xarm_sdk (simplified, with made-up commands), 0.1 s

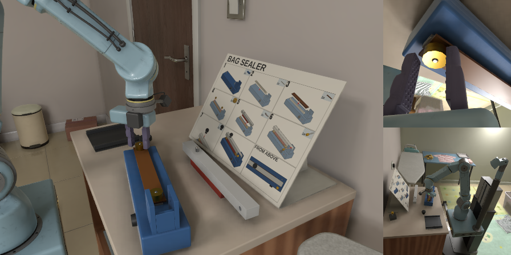R 407 -66 76, -1 1 -100, 66 -75 -1, 31. Base. Camera 211 -688 398, 43 81 -40, 88 -48 -2
arm.set_servo_cartesian([407.1, -66.0, 75.9, -179.5, 0.0, 41.6])
arm.set_gripper_position(365)
base.move(0.0, 0.0, 0.0)

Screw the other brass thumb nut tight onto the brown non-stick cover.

arm.set_servo_cartesian([407.1, -65.0, 75.8, -179.5, 0.0, 41.3])
arm.set_gripper_position(454)
